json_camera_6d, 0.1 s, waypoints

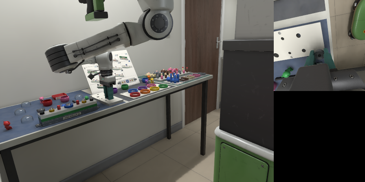R -157 33 1097, 7 96 27, 63 17 -76, 27. Base. Camera 1171, -7 -96 -27
{"arm": {"position": [-0.157, 0.033, 1.097], "rotation": [0.772, -0.223, 0.596, 0.632, 0.168, -0.756], "gripper": 0.027}, "base": [0.000, 0.000, 0.000]}

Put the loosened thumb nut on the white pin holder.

{"arm": {"position": [-0.155, 0.052, 1.103], "rotation": [0.771, -0.227, 0.594, 0.633, 0.175, -0.754], "gripper": 0.039}, "base": [0.000, 0.000, 0.000]}
